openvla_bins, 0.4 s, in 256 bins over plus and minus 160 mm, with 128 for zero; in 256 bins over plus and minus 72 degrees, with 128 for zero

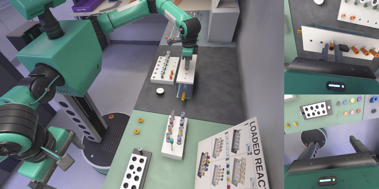R -201 198 443, 15 66 74, -28 74 -61, 110. L 242 -160 870, 14 66 74, 28 -74 61, 20. Base. Camera 748, -15 -66 -74

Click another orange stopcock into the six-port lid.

128 128 128 128 128 128 255 121 110 115 130 139 140 46 128 128 128
